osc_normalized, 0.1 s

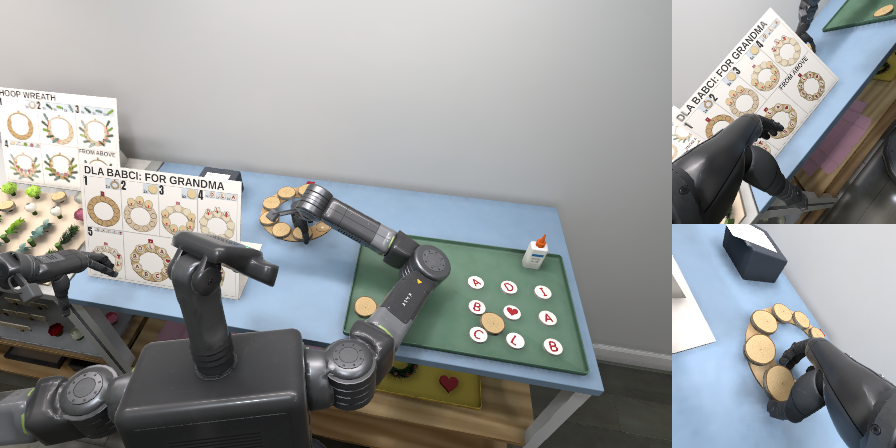R 587 -154 20, 0 0 -100, 97 22 0, 57, tips 15 10 124, 24 82 125, 7 83 126, -10 40 66, -22 40 59. L 340 309 146, 3 -3 -100, -79 61 -4, 96, tips 15 12 123, 21 -106 124, 4 -106 125, -13 -107 122, -28 -104 102. Base. Camera -246 -168 880, 70 -7 -71, -11 -99 -1

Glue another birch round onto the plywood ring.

[-0.002, 0.002, 0.022, 0.000, 0.000, 0.000, -0.19, 0.000, 0.000, 0.000, 0.000, 0.000, 0.000, 0.000, 0.000, 0.000, 0.000, 0.000, 0.000, 0.000, 0.000, 0.000, 0.000, 0.000, 0.000, 0.000, 0.000, 0.000, -1.00, 0.000, 0.000, 0.000, 0.000, 0.000, 0.000, 0.000, 0.000, 0.000, 0.000, 0.000, 0.000, 0.000, 0.000, 0.000, 0.000, 0.000, 0.000]
